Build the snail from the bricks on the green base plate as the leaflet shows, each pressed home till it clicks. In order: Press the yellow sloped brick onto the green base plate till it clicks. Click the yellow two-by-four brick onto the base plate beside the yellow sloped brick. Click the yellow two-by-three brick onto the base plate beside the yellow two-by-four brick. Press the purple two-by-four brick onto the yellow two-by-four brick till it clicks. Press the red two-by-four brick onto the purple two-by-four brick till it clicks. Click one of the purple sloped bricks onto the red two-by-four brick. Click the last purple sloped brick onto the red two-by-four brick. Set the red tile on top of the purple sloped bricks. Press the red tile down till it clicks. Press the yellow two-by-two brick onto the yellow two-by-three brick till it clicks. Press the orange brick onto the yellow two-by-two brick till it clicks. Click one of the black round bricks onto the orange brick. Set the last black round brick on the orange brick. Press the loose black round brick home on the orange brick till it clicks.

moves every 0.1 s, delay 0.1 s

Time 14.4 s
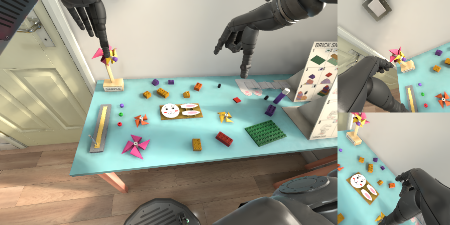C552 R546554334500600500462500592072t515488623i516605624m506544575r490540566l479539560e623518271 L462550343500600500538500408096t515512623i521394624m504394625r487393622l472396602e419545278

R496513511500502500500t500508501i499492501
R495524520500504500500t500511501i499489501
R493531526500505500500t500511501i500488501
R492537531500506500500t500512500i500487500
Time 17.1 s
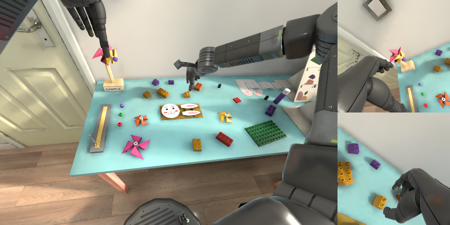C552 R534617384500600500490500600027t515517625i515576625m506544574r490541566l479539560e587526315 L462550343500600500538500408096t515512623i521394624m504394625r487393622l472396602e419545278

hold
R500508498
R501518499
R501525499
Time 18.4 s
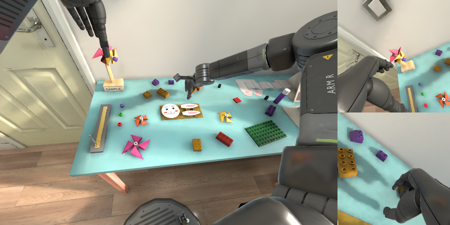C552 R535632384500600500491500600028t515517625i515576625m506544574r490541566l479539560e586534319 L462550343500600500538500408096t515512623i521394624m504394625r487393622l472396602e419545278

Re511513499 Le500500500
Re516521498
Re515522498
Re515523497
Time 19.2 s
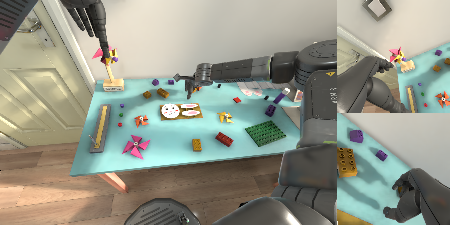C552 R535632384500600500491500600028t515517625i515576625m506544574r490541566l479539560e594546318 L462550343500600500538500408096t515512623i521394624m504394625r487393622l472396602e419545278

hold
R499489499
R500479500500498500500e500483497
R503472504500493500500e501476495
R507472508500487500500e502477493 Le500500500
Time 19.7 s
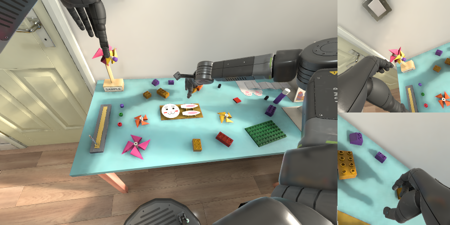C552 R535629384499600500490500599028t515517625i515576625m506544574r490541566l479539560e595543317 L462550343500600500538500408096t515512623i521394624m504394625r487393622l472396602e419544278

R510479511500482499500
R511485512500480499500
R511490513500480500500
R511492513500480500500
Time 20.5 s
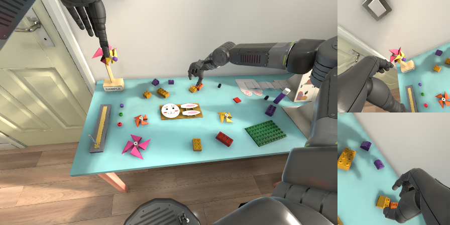C552 R543619393500600499445500584028t515517625i515576625m506544574r490541566l479539560e598541314 L462550342500600500538500408096t515512623i521394624m504394625r487393622l472396602e419544278

R502507501
hold
hold
hold
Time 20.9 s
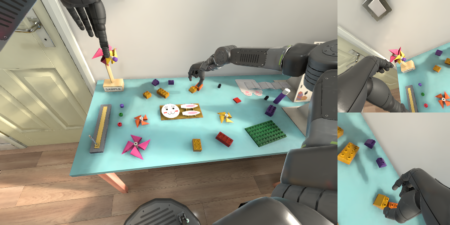C552 R544621395500600500438500578028t515517625i515576625m506544574r490541566l479539560e598544315 L462550343500600500538500408096t515512623i521394624m504394625r487393622l472396602e419544278

R500505498
R500512498e493501505
R500517498e490501507
R499516499500500500500e490501506
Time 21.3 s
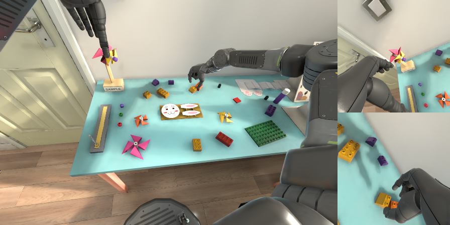C552 R544625395500600500438500578028t515517625i515576625m506544574r490541566l479539560e597544316 L462550343500600500538500408096t515512623i521394624m504394625r487393622l472396602e419544278

R499516498e493506505
R500513498e495506504
R500507498e496504503
R499501499
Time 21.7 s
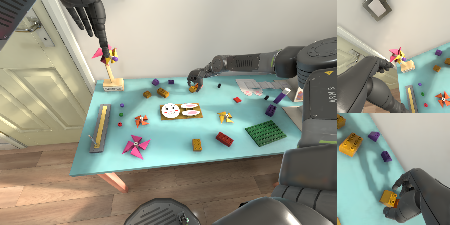C552 R544631395500600500438500578028t515517625i515576625m506544574r490541566l479539560e594545317 L462550342500600500538500408096t515512623i521394624m504394625r487393622l472396602e419544278

R499498499
hold
hold
Rt500506500i500495500
hold
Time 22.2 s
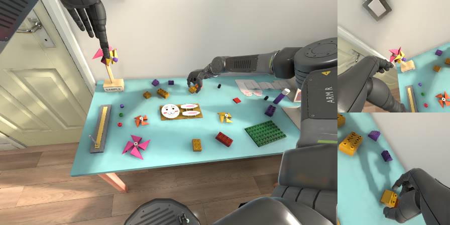C552 R544632395500600500438500578028t515517625i515576625m506544574r490541566l479539560e593545318 L461550343500600500538500408096t515512623i521394624m504394625r487393622l472396602e419544278

Rt500506500
Rt500505500i500495500
Rt500505500i500495500
Rt500505500
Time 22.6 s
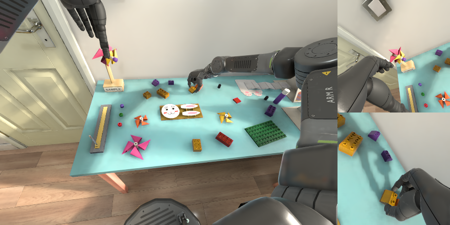C552 R544632395500600500438500578018t515524625i515571625m506543574r490541566l479539560e593545318 L461550343500600500538500408096t515512623i521394624m504394625r487393622l472396602e419544278

Rt500501500i500499500
Rt501507498i501493498m500500499r500500499l500500499
Rt501513496i502486496m500500497r500500497l500500497
Rt501517495i502483495l501500497
R500493498m500500497r500500497
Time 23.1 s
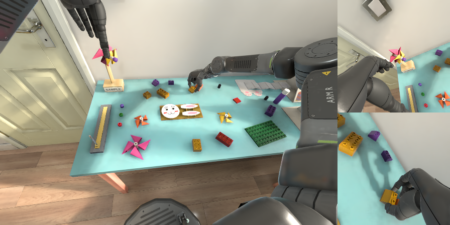C552 R544632395500600500438500578014t515526624i516568625m506544572r490541564l478539558e593545318 L461550343500600500538500408096t515512623i521394624m504394625r487393622l472396602e419544278

R500484498m500500497r500500497l501501498
R507477490500501500500m500500497l500500498
R519475477500503499500m500500497r500500497l500500498
R531480464500504500500m500500497r500500497l500500498
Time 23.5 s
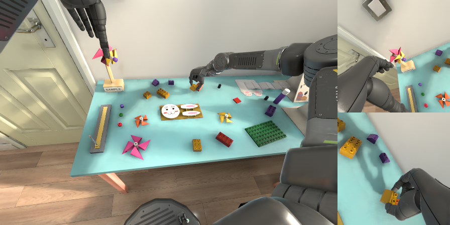C552 R546626393500600500439500579014t515527624i515568625m506544569r490541561l479540555e596542316 L462550343500600500538500408096t515512623i521394624m504394625r487393622l472396602e419544278

R536485457500505500500
R538491455500506500500m500500497r500501497l500501498e536483462
R538493455500506500500e534487460
R537496456499506499500
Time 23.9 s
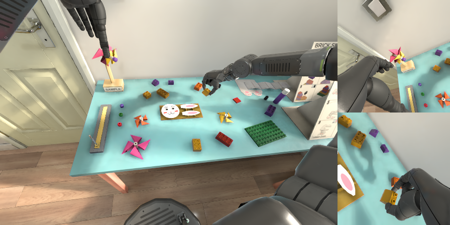C552 R561621377500600501445499583014t515527624i515568625m506544565r491541558l479540553e610533303 L462550343500600500538500408096t515512623i521394624m504394625r487393622l472396602e419544278

R534496458499505499500m500501498r499501499l500501499
R532497460499505499500e521490463
R533498459499505500500e510476466
R538497456500506499500
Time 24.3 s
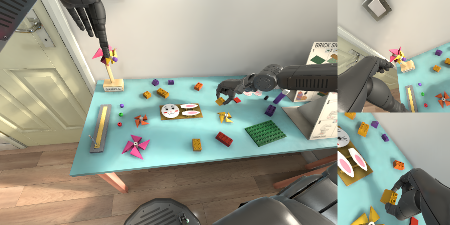C552 R574620361500600500451500587014t515527624i515568625m506545563r490542557l478542552e621530287 L461550343500600500538500408096t515512623i521394624m504394625r487393622l472396602e418544278

R540497455500506499500
R540496454500506499500
R539498455499506500500
R537500457499506499500
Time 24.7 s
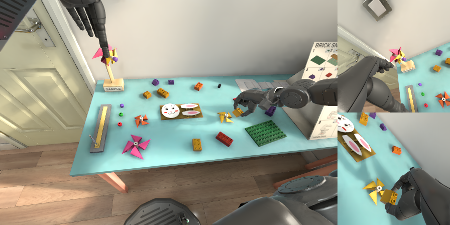C552 R590619343500600501458499591014t515527624i515568625m506545563r490542557l478542552e622517272 L461550343500600500538500408096t515512623i521394624m504394625r487393622l472396602e419544278

R531502463499505499500
R526502470499504499500
R521504475499503500500
R518507479500503500500
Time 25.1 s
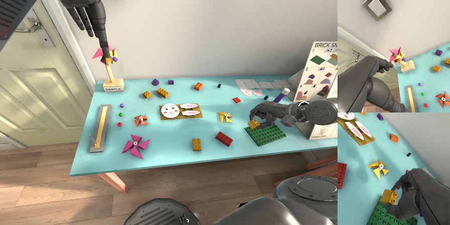C552 R602620330500600500465500594014t515527624i515568625m506545563r490542557l478542552e627518254 L461550343500600500538500408096t515512623i521394624m504394625r487393622l472396602e418544278

R512512485
R506514491
R502510497
hold
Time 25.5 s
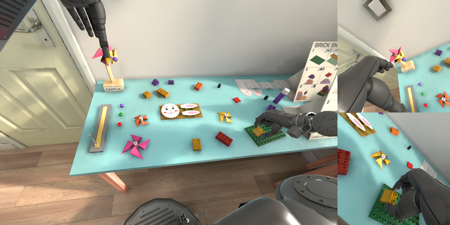C552 R607625324500600500467500594014t515527624i515568625m506545563r490542557l478542552e629522248 L461550343500600500538500408096t515512623i521394624m504394625r487393622l472396602e418544278

hold
R499498499
hold
R499502499
R498508498499501499500
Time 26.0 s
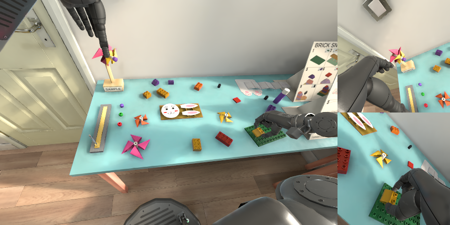C552 R607626324500600500467500594014t515527624i515568625m506545563r490542557l478542552e629522249 L461550343500600500538500408096t515512623i521394624m504394625r487393622l472396602e418544278

R498510498
R498506499
R499503500
R499502499
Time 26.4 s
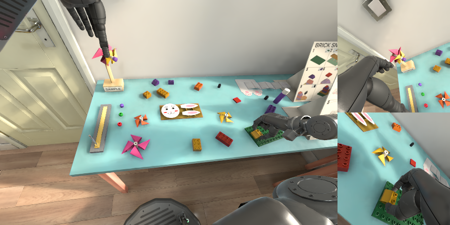C552 R607629324501600499468501595014t515527624i515568625m506545563r490542557l478542552e628520255 L461550343500600500538500408096t515512623i521394624m504394625r487393622l472396602e419544278

hold
R499500499
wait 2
R499502499t503521494i503480494r500501499
R499504499t504532487i505468487m500500501r500501500
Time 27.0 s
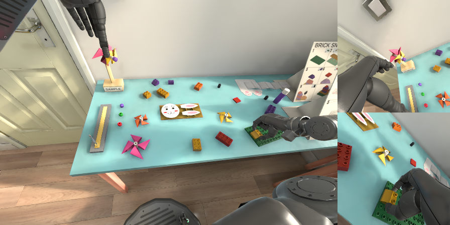C552 R607630324501600499468501595014t515527624i515568625m506545563r490542557l478542552e628520256 L461550343500600500538500408096t515512623i521394624m504394625r487393622l472396602e418544278

R499506499t505538483i506463483
R499508498t505538483m500501500
R499508498r500500499
R499509498m500500499l500500499
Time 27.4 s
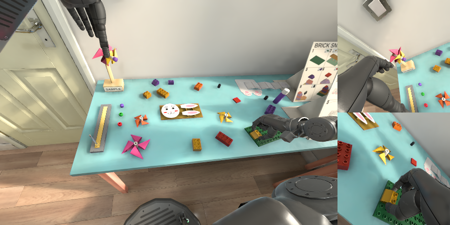C551 R607631324501600500468500595013t515528624i516567625m506545563r490543557l478542552e627520258 L461550343500600500538500408096t515512623i521394624m504394625r487393622l472396602e419544279

R499510498
hold
hold
hold
R499505499
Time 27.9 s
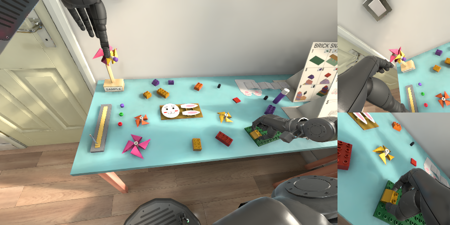C551 R607631325501600501468500595013t515528624i516567625m506545563r490543556l478542551e627519260 L462550343500600500538500408096t515512623i521394624m504394625r487393622l472396602e419544279

R499500499
R499499499
hold
hold
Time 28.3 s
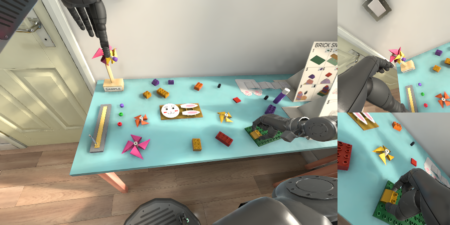C552 R607630324501600500468501595013t515528624i516567625m506545563r490543556l478542551e627520257 L462550343500600500538500408096t515512623i521394624m504394625r487393622l472396602e419544278

hold
Li499500500m500507500r500502500
Li497500500m500533494r500520501l501508504
Li495500500m501556473r501552487l503537506
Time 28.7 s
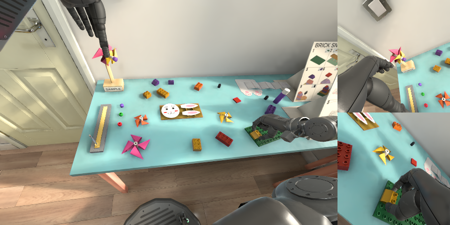C552 R607631324501600500468501595013t515528624i516567625m506545563r490543556l478542551e627520257 L461550343500600500538500408096t515512623i521394624m504398625r488395622l472396602e419544278

Li495500500m502552457r502563457l507561486
Lm502529460r502543447l506555457
Lm501509477r502515460l505528453
Lm501502491r501502486
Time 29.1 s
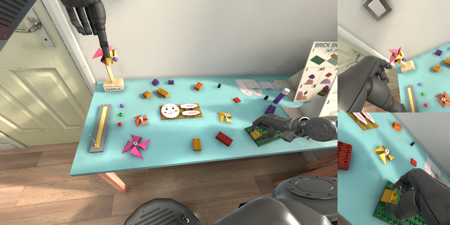C552 R607631324501600500468501595013t515528624i516567625m506545563r490543556l478542551e627520257 L461550343500600500538500408072t515512623i515395624m506456582r489460576l480461578e418544278

Lm500500494r500500498l500499491
Lm500500496r500500498l500499497
Lr500499497
Lr500500498l500500499
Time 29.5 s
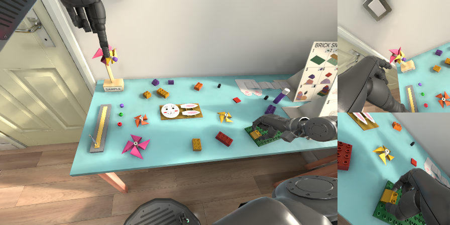C552 R607631324501600500468501595013t515528624i516567625m506545563r490543556l478542551e627520257 L461550343500600500538500408072t515512623i515395624m506456575r490460569l479461560e418544278

Lr500500498
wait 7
Rt502524492i503476492
R499499499t500504499i500496499
R499498499t500499500i500501500
Rt500499500i500501500
R499498499t500499500i500501500
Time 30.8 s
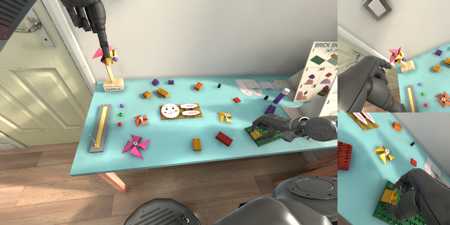C552 R607630324501600499468501595016t515526624i515569625m506545563r490543556l478542551e627520257 L461550343500600500538500408072t515512623i515395624m506456574r490460566l479461560e418544278

R499496499t500498500i500502500
R499489499t500491500i500508500m500499503r500499502l500499502
R498480499i500509500m500499506r500499503l500499503
R491469500501499500500t501494500i500505500m500500507r500498508l501498506
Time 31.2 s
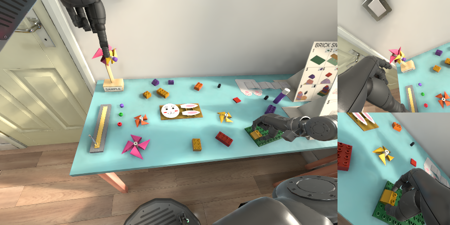C552 R607629324501600499468501595021t515523624i515572625m506545563r490542556l478541551e628520255 L461550343500600500538500408072t515512623i515395624m506456574r490460566l479461560e418544278

R483461500i499500500m500500506r500499506l501500504
R475456500500498500500i500498500m500500506l501500502e488479484
R470455500r500500502l500500502e486478486
R467455501500498501500r500500502e487481487
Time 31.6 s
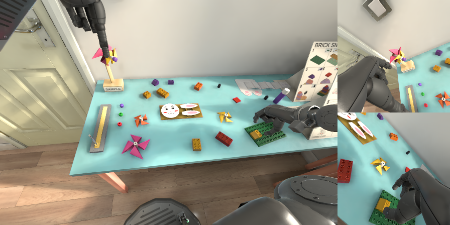C552 R601615324501600500466500594028t515517624i515577625m506544571r490541563l478540556e625514246 L461550343500600500538500408072t515512623i515395624m506456574r490460566l479461560e418544278

R466456501500497501500r500500502e488483488
R467459501500497501500r500500502l500500502
R469463500500498501500e494494489
R476471500500498501500l501500501e502504489
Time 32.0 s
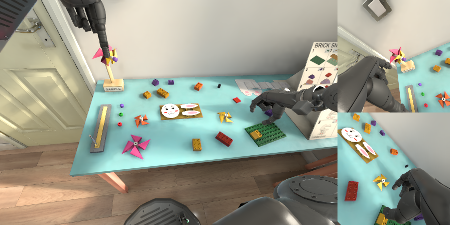C551 R588598325501600500463500593028t515517624i515576625m506544574r490540565l478540558e619506242 L461550343500600500538500408072t515512623i515395624m506456574r490460566l479461560e419544278

R483480500l501499501e507510492
R491489500e506509496
Re503504498
hold
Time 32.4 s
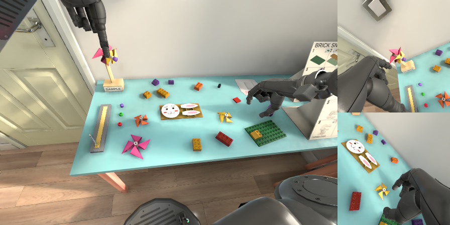C552 R581589325500600500461500592028t515517624i515576625m506544574r490540566l479539560e620507238 L461550343500600500538500408072t515512623i515395624m506456574r490460566l479461560e419544278

hold
hold
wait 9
B500498498
B500493491
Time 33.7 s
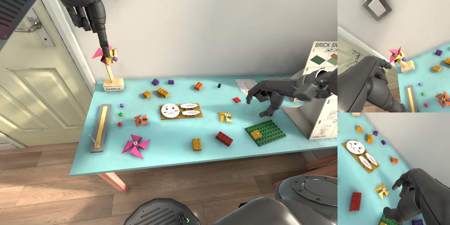C552 R581589325500600500461500592028t515517624i515576625m506544574r490540566l479539560e620507238 L461550343500600500538500408072t515512623i515395624m506456574r490460566l479461560e419544278

B500484482
B500475472
B499467463
B499460454
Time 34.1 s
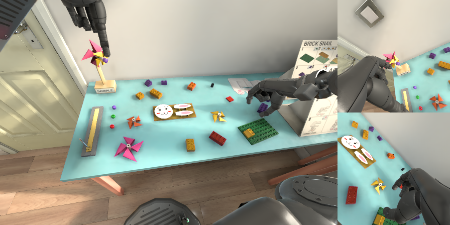C551 R582588325500600500461500592028t515517624i515576625m506544574r490540566l479539560e622508239 L462550343501600500538500408072t515512623i515395624m506456574r490460566l479461560e420544279

B498454446
B498449441
B497444436
B497442433
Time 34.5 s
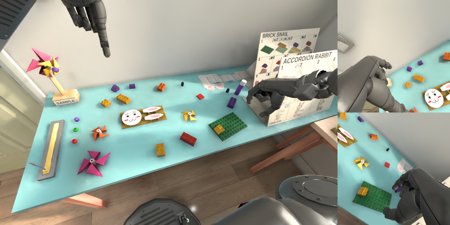C552 R582589325500600500461500592028t515517624i515576625m506544574r490540566l479539560e621508238 L462550343500600500538500408072t515512623i515395624m506456574r490460566l479461560e420544278

B497439429
B497439429
B497438429
B497440430
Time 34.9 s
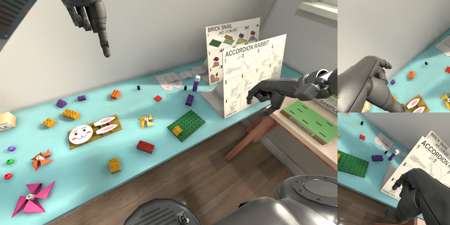C552 R581589325500600500461500592028t515517624i515576625m506544574r490540566l479539560e620508238 L462550343500600500538500408072t515512623i515395624m506456574r490460566l479461560e419544278

B497443434
B497447439
B498452445
B499458452
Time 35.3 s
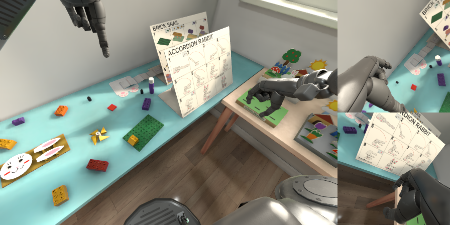C552 R581589324499600500461500592028t515517624i515576625m506544574r490540566l479539560e620507238 L461550343500600500538500408072t515512623i515395624m506456574r490460566l479461560e418544278

R498499499 B499466460
B499473468
B500481478
B500489488
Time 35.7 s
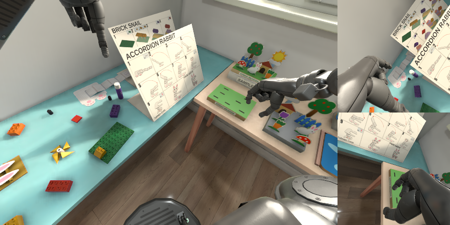C552 R580589324499600500461500592028t515517624i515576625m506544574r490540566l479539560e619507238 L461550343500600500538500408072t515512623i515395624m506456574r490460566l479461560e417544278

hold
hold
hold
hold
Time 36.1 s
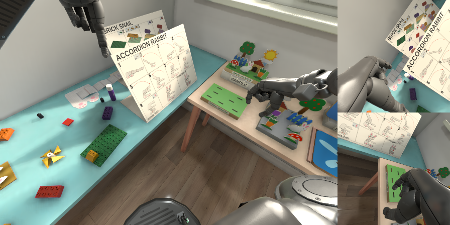C552 R580589325500600500461500592028t515517624i515576625m506544574r490540566l479539560e619507238 L461550343500600500538500408072t515512623i515395624m506456574r490460566l479461560e417544278

hold
hold
hold
hold
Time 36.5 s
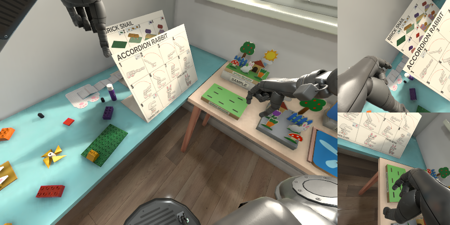C552 R581589325500600500461500592028t515517624i515576625m506544574r490540566l479539560e620508238 L462550343500600500538500408072t515512623i515395624m506456574r490460566l479461560e419544278

hold
hold
hold
L500499499
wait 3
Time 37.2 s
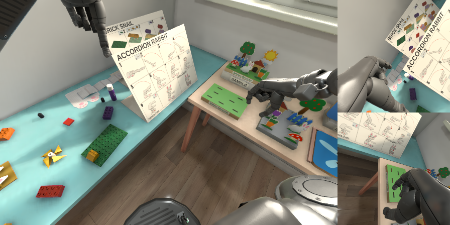C552 R581589325500600500461500592028t515517624i515576625m506544574r490540566l479539560e620507238 L462550343500600500538500408072t515512623i515395624m506456574r490460566l479461560e419544278

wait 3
L491503495t500497501i500508502e488500494
L481508490500501500500t500492502i500514502e476499488
L467513483500502500500t500489501i500516501e461497478
L460517478500503500500t500488501i500512500e452495468
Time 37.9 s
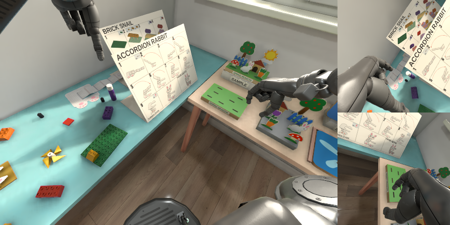C552 R581589325500600500461500592028t515517624i515576625m506544574r490540566l479539560e620507238 L458551341500600500538500407066t515510624i515402625m506456574r490460566l479461560e414544276

L453520475500503500500t500490500i500511500e448495460
L452522474500503499500t500490500i500512500e452505459
L451522474500503499500t500490500i500506500
L452522474500504500500t500490500i500505500
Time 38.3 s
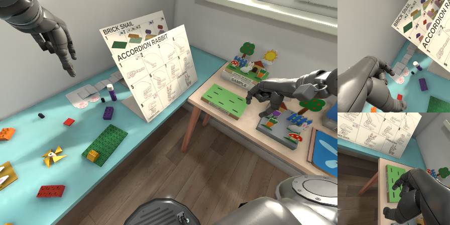C551 R581589325500600500461500592028t515517624i515576625m506544574r490540566l479539560e620507239 L439561331500600500534500406041t515494625i515420626m506456574r490460566l479461560e395544262

L451521475500503500500t500491500
L451522474499503500500t500500499i500505500
L450522474499503500500t500496499i501509499m500500497r500500498l500500498
L450522474500504500500t500499500i500501500m500500499r500500499l501500500
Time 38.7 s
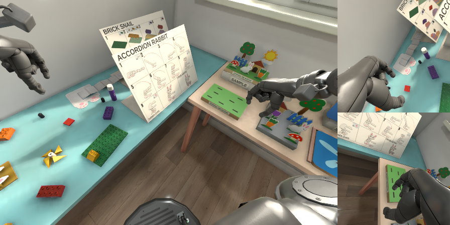C551 R581589325500600500461500592028t515517624i515576625m506544574r490540566l479539560e621508239 L420570321500600500529500404031t515486624i515424626m506456574r490460566l479461560e381553245

L451522474500503500500t500497500i500501500
L451522474500503500500t500498500i499495500m500500502r500500501l500500501
L451522474500503500500
L451522475500503500500
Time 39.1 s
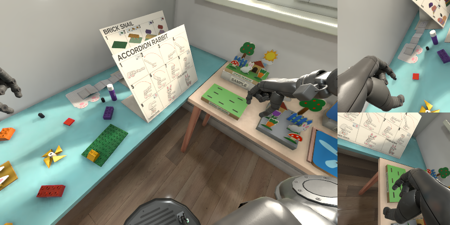C551 R581589325500600500461500592028t515517624i515576625m506544574r490540566l479539560e621508239 L400579311500600500525500403028t515483624i515425625m506457574r490460566l479461559e373559225

L451522475500503500500
L451522475500503500500
L451523475500503500500
L451523475500503500500
